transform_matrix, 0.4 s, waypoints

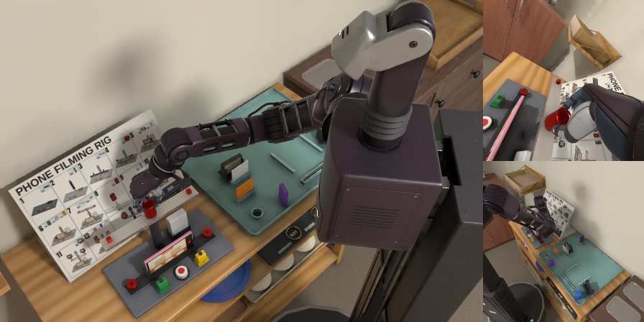R 518 -130 202, 0 0 -100, 88 47 0, 14, tips 11 21 104, 13 57 105, 5 38 53, -8 36 47, -18 35 42. Base. Camera 188 528 1184, 9 -65 -76, -99 -13 -1
matrix: -0.471 0.882 -0.001 0.518 0.882 0.471 0.000 -0.130 0.000 -0.001 -1.000 0.202; gripper: 0.014; thumb: 0.011 0.021 0.104; index: 0.013 0.057 0.105; middle: 0.005 0.038 0.053; ring: -0.008 0.036 0.047; little: -0.018 0.035 0.042
base: 0.000 0.000 0.000

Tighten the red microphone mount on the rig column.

matrix: -0.464 0.886 0.000 0.518 0.886 0.464 -0.001 -0.130 -0.001 -0.001 -1.000 0.202; gripper: 0.019; thumb: 0.011 0.016 0.104; index: 0.013 0.061 0.106; ring: -0.009 0.036 0.047
